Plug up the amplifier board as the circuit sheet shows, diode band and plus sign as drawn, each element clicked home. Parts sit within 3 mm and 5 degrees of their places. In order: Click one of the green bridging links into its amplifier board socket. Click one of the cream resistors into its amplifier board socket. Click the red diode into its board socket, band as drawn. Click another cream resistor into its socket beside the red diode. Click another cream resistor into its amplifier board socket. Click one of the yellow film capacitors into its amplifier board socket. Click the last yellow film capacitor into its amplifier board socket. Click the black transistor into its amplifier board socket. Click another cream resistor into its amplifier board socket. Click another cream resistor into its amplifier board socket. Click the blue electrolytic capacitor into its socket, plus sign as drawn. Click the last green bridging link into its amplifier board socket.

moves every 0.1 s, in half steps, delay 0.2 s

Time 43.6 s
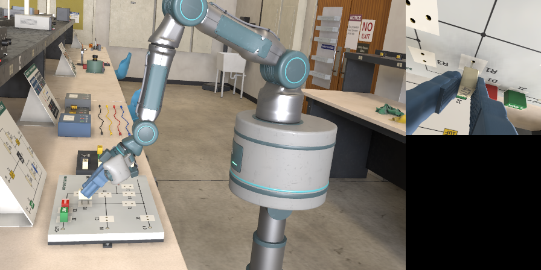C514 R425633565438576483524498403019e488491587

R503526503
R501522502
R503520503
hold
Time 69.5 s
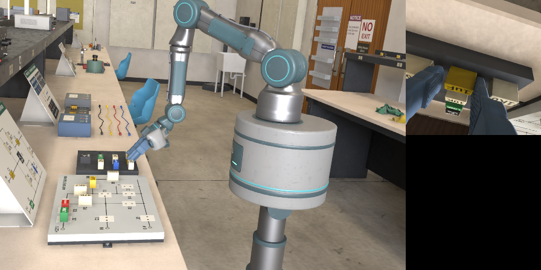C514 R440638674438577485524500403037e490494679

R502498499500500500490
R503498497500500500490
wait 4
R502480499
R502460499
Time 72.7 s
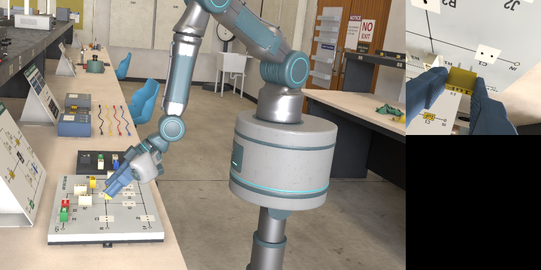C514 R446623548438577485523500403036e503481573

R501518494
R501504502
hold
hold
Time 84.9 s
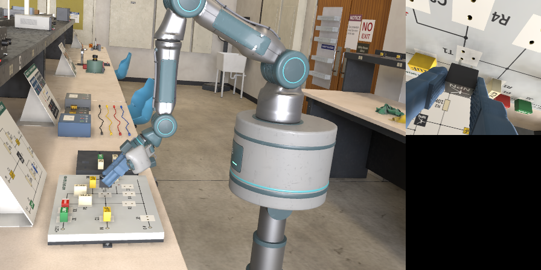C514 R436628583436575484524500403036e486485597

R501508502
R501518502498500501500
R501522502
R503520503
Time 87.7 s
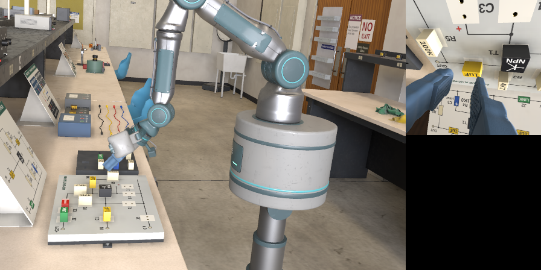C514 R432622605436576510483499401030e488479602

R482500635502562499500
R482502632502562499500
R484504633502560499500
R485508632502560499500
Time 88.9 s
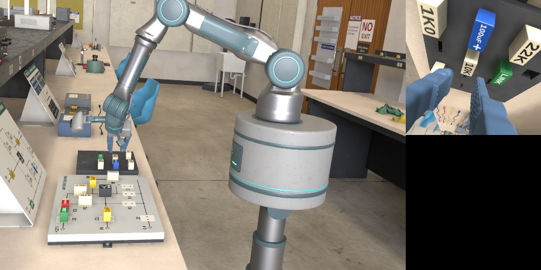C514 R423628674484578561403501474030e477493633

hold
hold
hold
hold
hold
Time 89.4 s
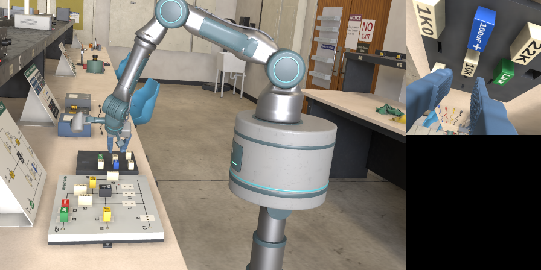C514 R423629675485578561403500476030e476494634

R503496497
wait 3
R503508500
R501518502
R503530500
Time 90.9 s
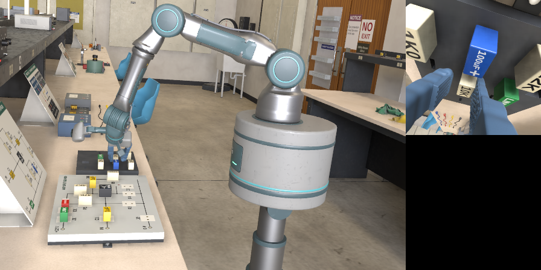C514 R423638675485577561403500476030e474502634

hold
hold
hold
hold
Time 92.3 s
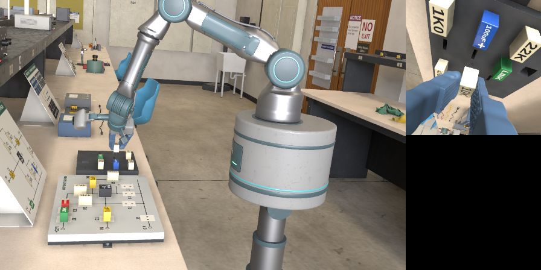C514 R424625673481577561404500471018e478490632

R541482372499448498500
R543488370499446498500
R543492370499446498500
R543496368499446498500
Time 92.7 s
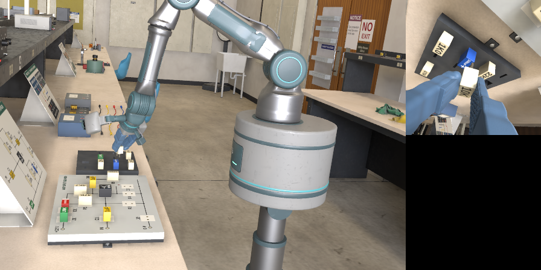C514 R432620647459577549423500436018e484479621

R545498366499446498500
R545500366497446500500
R543502368497446500500
R543504368497446500500
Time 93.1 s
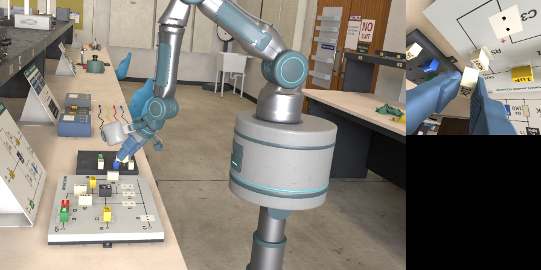C514 R441619619444577529454500411018e489475606

R546508368499444498500
R546512371500442500500
R540518383497446500500
R533524402497452500500
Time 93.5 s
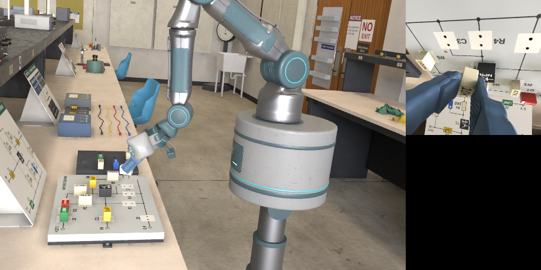C514 R450620590437578505493500400018e495475592

R521530438497466500500
R511534473497480500500
R502522493
R501506502500496500500
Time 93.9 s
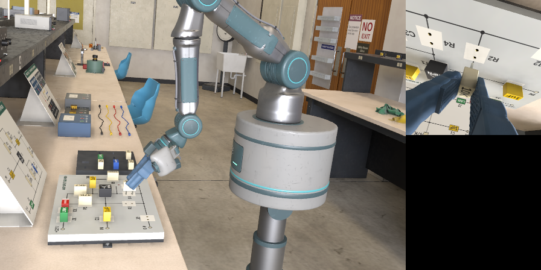C514 R457626572439578485523500403018e496480582

hold
R501498502500500500500
R500500503
R499508506498502501500
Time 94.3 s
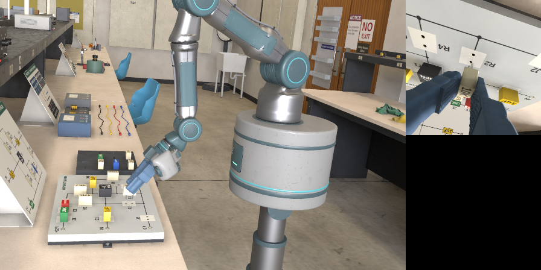C514 R457628572439578483526499403018e494483582

R501518507497502503500
R502522506
R503520503
R503518503
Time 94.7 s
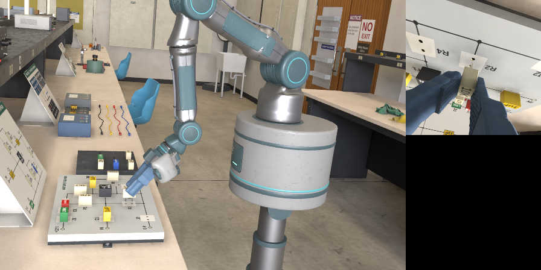C514 R457631573439577483524498403018e493486582

R501522502
R500524503
R500522503
R500520503
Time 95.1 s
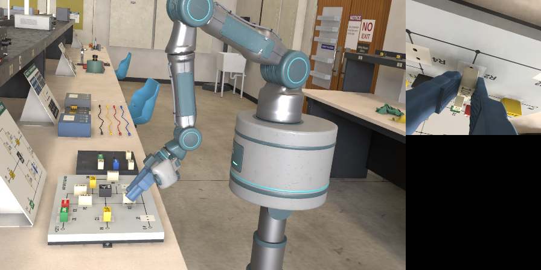C514 R457635573438577483525498403018e491491581

hold
hold
R500504503
R500498503499502498511
hold
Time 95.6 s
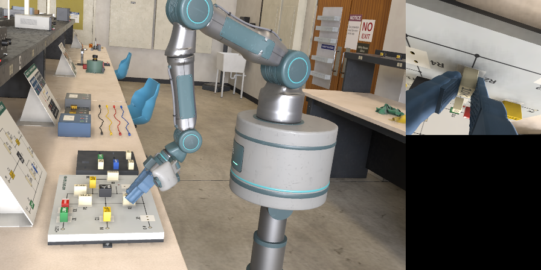C514 R457636573438577483525499403018e490493580

hold
hold
R503494503
R503478503
R503460500
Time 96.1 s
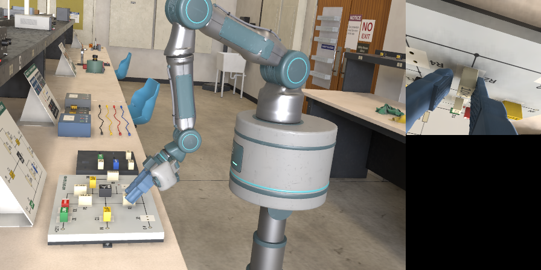C514 R456637572438577483524498403030e491492581

R503442500500500500500
R502438506500504500500
R493452535500520500500
R485472570502540499500
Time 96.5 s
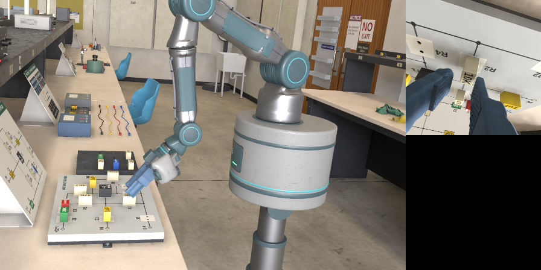C514 R457631572438577483524498403030e494485582

R480484600502554499500
R478490617502558499500
R477494629500560500500
R477496631501560502500
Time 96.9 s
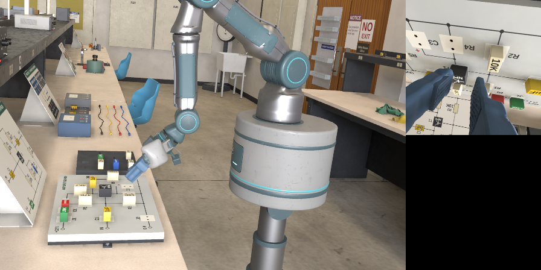C514 R454622585437578499500498400030e496478587

R475498633503560500500
R477500631502560499500
R478502633502560499500
R480504632502560499500
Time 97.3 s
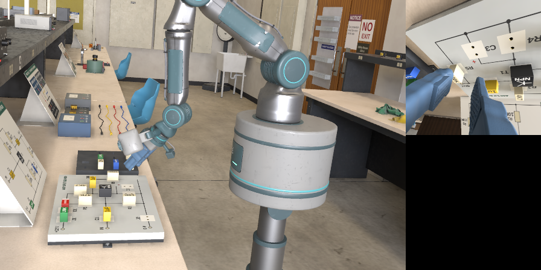C514 R448622612443578525458498409030e491477598

R480506629502560499500
R482510625502560499500
R484514615502558499500
R487516602503552500500
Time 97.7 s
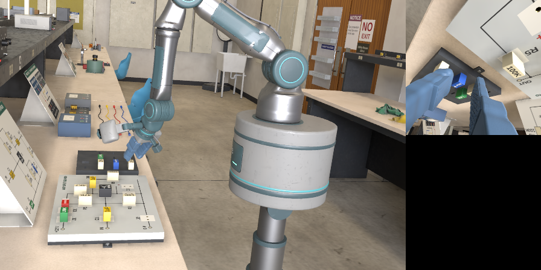C514 R443623639460579547423499436030e485479612

R490520576503542500500
R494522549502532499500
R500514521500518500500
R504504507
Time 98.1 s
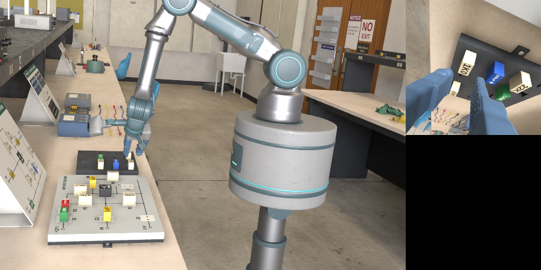C514 R440626659479579558406500466030e480485624

hold
hold
R500508500501500502500
R501518502503500503500
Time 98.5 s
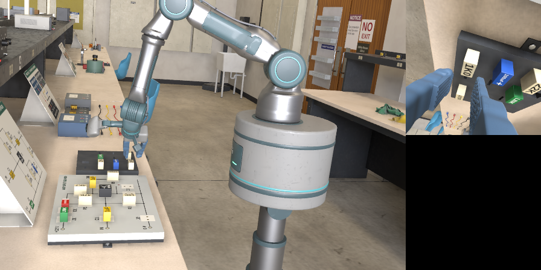C514 R440629663486579560403500477030e479488626

R503528500
R504532502
R507528502
R508520501500498500500
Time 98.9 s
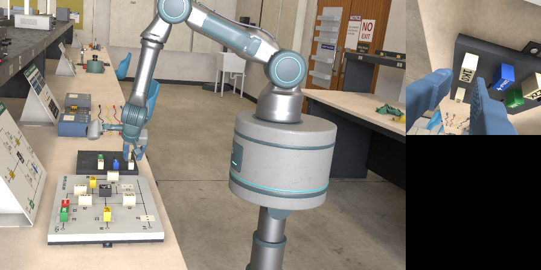C514 R440633663485578561403499477030e477492626

R507510499
R504504499
hold
hold
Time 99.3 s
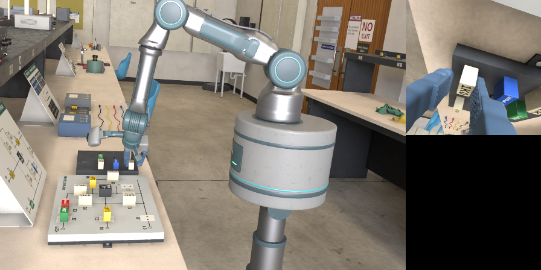C514 R441638664485578561403500476030e476496626

R503498500500500500470
hold
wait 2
R502496499
hold
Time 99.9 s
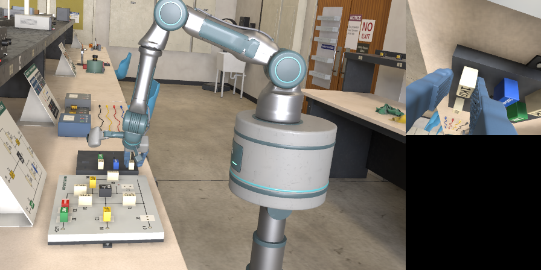C514 R441638664485578561403500476029e476496626

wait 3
R503498500
hold
hold
R503480500
R502460499
R502442499
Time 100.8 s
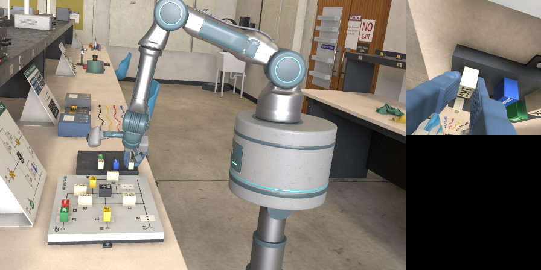C514 R441638664485578561403500476018e476496626

R503436495500498500500
R507442474500480500500
R509452445500460500500
R514466420500448500500
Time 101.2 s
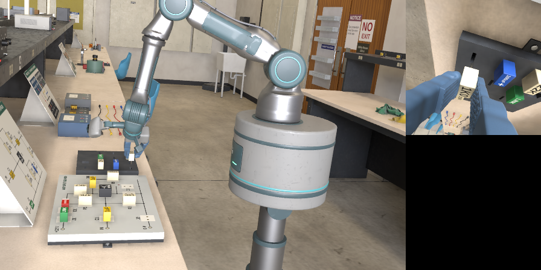C514 R441628663484578560403499475018e480487626

R517476405500442500500
R518486399500440500500
R519490398499440498500
R519494398499440498500
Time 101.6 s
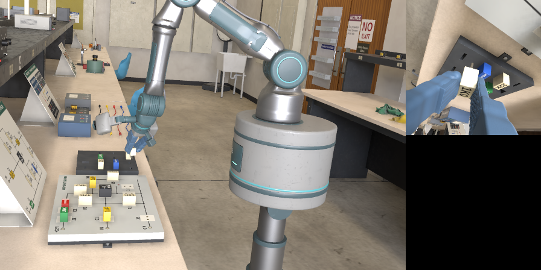C514 R443620648464578551418499443018e486477618

R519498398497440500500
R519500398497440500500
R520502400497440500500
R520506400498440501500
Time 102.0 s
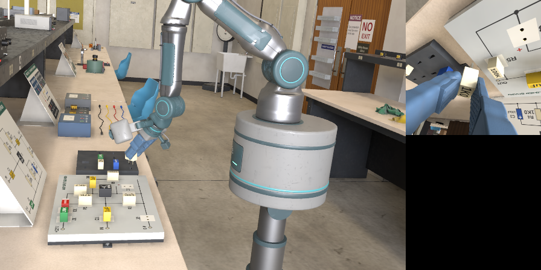C514 R446619629448578534446500416018e489474609

R520512402500440500500
R520518408499440498500
R519524419499442498500
R513532447497458500500
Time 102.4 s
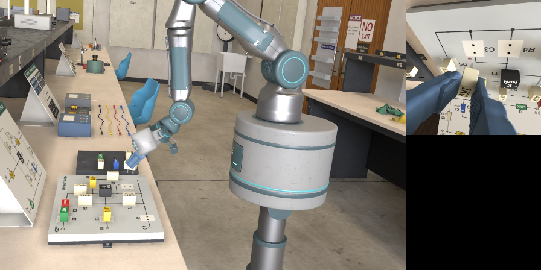C514 R451621605438578505492500400018e490475602

R505536475497476500500
R502524493497490500500
hold
hold
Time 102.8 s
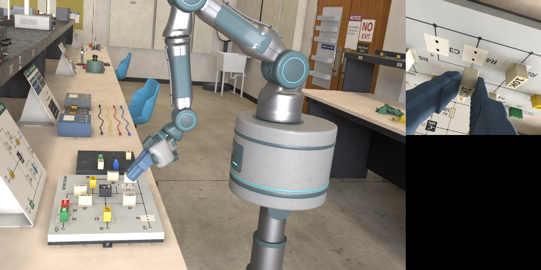C514 R453627592440579485523499403018e487482600

hold
hold
hold
R500500503
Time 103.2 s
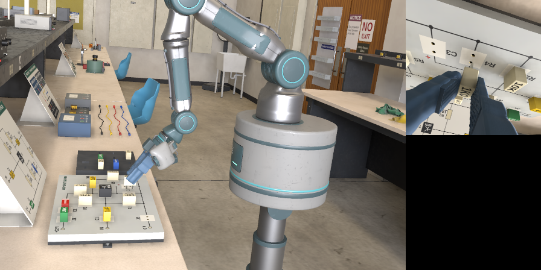C514 R453628592440578484524499403018e486483601

hold
hold
hold
R503508503
R504518505498500501500
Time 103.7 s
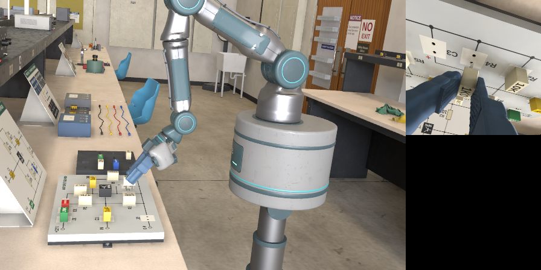C514 R453629592440578484524499403018e486483601

R503522503
R501518502
R503518500
R504522502
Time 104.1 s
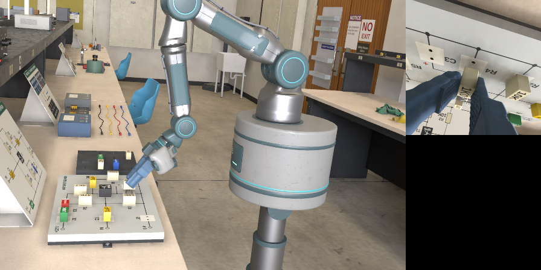C514 R453632592440578483524498403018e484487601

R503524503
R503522503499500498500
hold
hold
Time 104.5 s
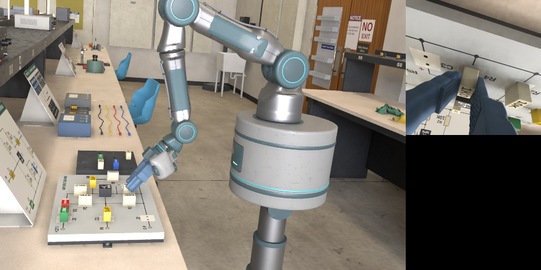C514 R453636592439577483525498403018e482492600

R503510503
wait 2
R503504503
R503498503500502497511
R503496503
hold
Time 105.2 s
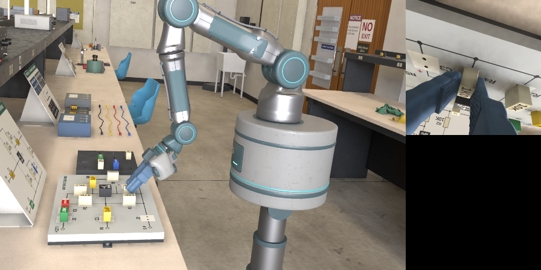C514 R453636592439578483525498403018e481492600

hold
R503494503
R503480500
R502460499
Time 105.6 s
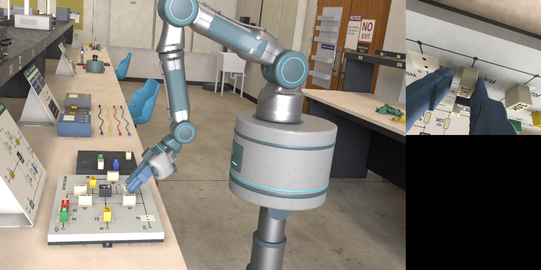C514 R453636592440578483525498403030e482492600

R502442499
R499438506500502500500
R489452530500522500500
R476470559500544500500
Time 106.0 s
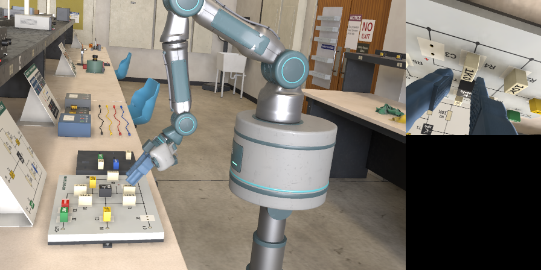C514 R453628592440578483524498403030e485485601

R468484577501556502500
R464492588501558502500
R463496593501558502500
R463496596503558500500
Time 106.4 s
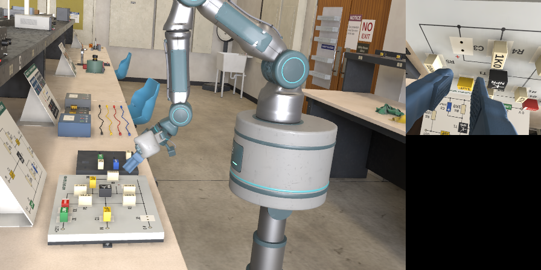C514 R449622602438578499499498400030e489477603

R463496596503558500500
R463498596503560500500
R464502595503558500500
R466504594503558500500
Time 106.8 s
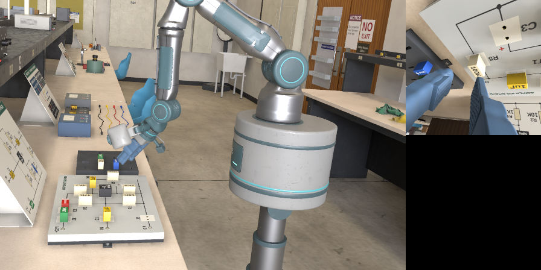C514 R440622624445578528453499412030e487477608

R467506595501558502500
R468508592501558502500
R469514588502558499500
R471518581502554499500
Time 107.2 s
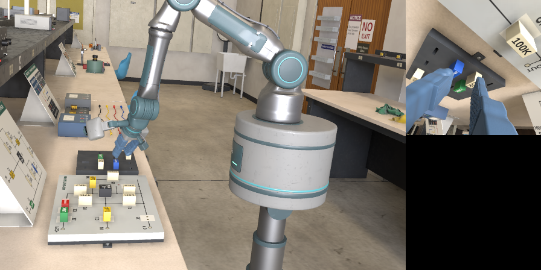C514 R433623641459578547424499435030e484481615

R480522561502546499500
R489524540501534502500
R497514518501518502500
hold
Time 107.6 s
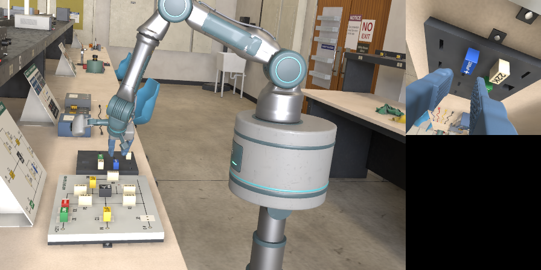C514 R426628659483578560404501472030e478490623

hold
R503498500
hold
hold
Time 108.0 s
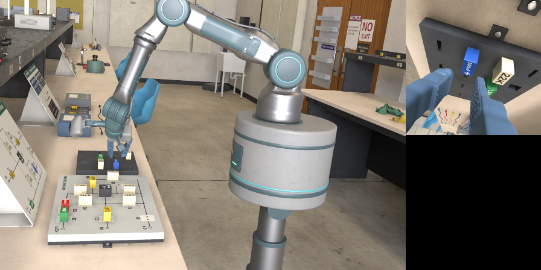C514 R426629660485578561403500476030e477493624

hold
hold
R503498497
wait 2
R503496500
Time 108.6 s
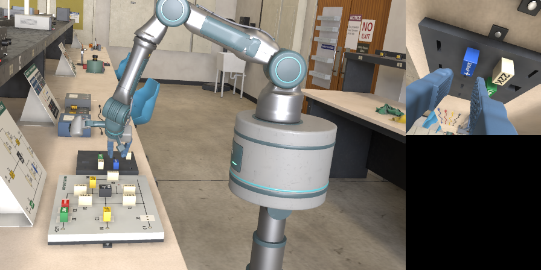C514 R426629660485578561403500476030e477493624

R503502500
R504510499501500502500
R504522499
R504530499
R506532501
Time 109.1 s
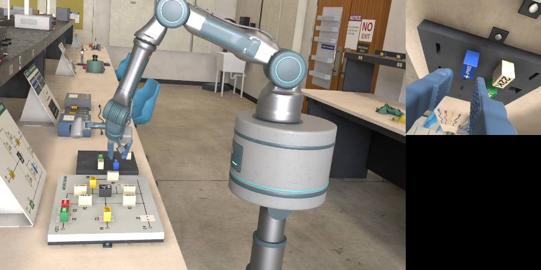C514 R426631660485578561403500476030e476494624

R508524501
R508514501
R506506501
hold
